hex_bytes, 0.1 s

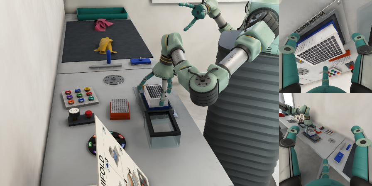R 287 393 1552, -67 7 -74, -69 30 65, 142, tips 0 -82 147, 71 41 147, -71 41 147. L 90 611 1058, -21 98 -5, 19 -1 -98, 142, tips 0 82 146, 71 -41 147, -71 -41 147. Base. Camera 683, 1 50 87, 100 -2 0

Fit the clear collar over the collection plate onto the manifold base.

8008008008008008000008008008008008008008008008007DE89A74580680C800000800800800800800800800800800800800800
